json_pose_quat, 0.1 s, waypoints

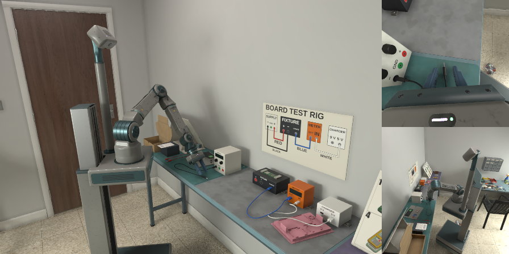R 474 82 42, 39 -44 -81, -75 -66 -1, 38. Base. Camera 332 -1324 701, 6 97 -26, 100 -7 -4
{"arm": {"position": [0.474, 0.082, 0.042], "rotation": [0.124, 0.867, -0.392, 0.282], "gripper": 0.038}, "base": [0.000, 0.000, 0.000]}

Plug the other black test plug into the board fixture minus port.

{"arm": {"position": [0.475, 0.083, 0.036], "gripper": 0.020}}
